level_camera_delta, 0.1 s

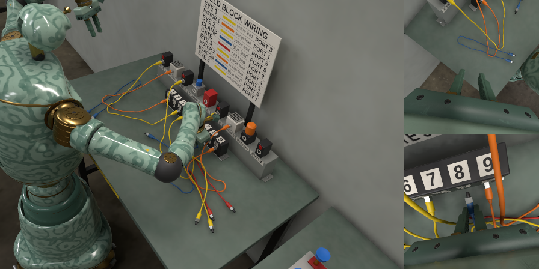R 109 1041 957, 20 97 15, 60 0 -80, 13. L -374 822 1384, 31 94 -14, -44 1 -90, 32. Base. Camera 1937, 8 71 70, 99 -12 0

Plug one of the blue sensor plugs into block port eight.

R504500504500500500487 L500500500 B500500500
